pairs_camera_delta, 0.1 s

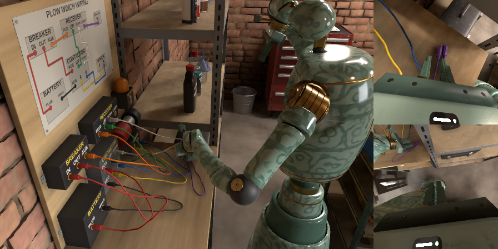R 312 -275 1227, -34 80 49, 6 -50 86, 6. L -7 132 1290, -15 35 92, 97 -13 21, 23. Base. Camera 794, 0 -87 -50

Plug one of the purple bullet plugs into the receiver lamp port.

R: position x=+0 y=+0 z=+0 grip=+2 | L: position x=+1 y=+11 z=+6 rotation rx=+0.0 ry=-0.1 rz=+0.0 | base forward=+0 left=+0 turn_left=+0.0
